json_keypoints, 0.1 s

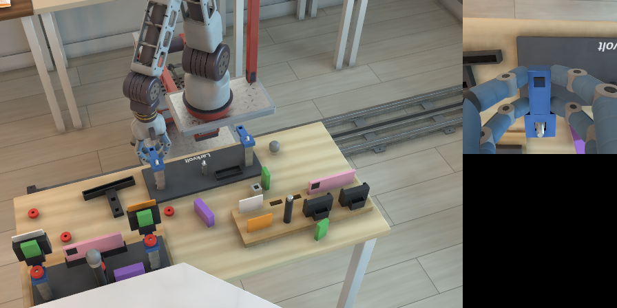R 582 -257 121, 0 1 -100, -3 100 1, 17, tips 18 -17 146, 18 16 146, -18 16 146, -18 -17 146. Base. Camera 1684 -419 1311, -63 23 -74, 35 94 0
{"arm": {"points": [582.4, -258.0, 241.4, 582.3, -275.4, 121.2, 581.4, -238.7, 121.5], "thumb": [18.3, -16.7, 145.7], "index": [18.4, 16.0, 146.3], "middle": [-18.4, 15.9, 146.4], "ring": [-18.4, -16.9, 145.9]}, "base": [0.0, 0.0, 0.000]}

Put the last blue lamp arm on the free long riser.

{"arm": {"points": [582.3, -258.0, 240.4, 582.4, -275.3, 120.3, 581.4, -238.7, 120.6], "thumb": [18.3, -17.7, 145.8], "index": [18.4, 17.0, 146.3], "middle": [-18.4, 16.9, 146.4], "ring": [-18.4, -18.0, 145.9]}, "base": [0.0, 0.1, 0.000]}
